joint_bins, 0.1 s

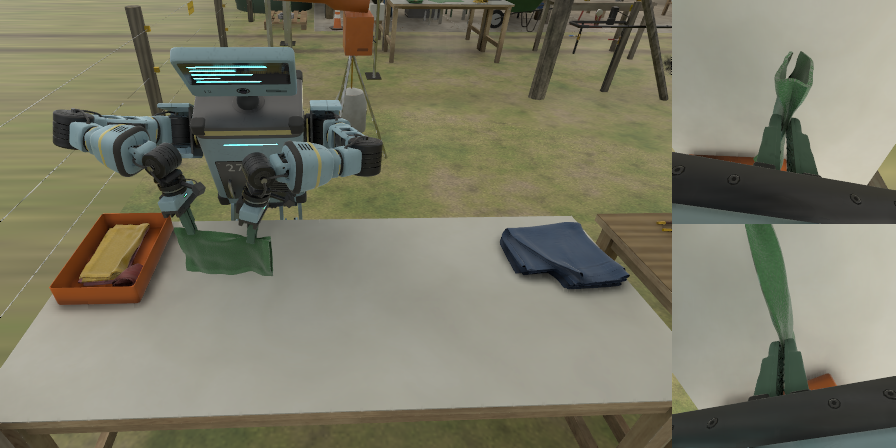R joints 143 41 -107 111 111 -74 -12, 468 -142 236, 5 17 -98, 98 -22 1, 4. L joints 126 20 -88 89 105 -87 -34, 510 26 233, -3 -18 -98, 98 -22 1, 8. Torso joints 413. Base. Camera 1429 187 931, -81 6 -58, 6 100 1

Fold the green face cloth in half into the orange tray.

128 128 128 128 128 128 128 7 128 128 128 128 128 128 128 19 128 128 128 128
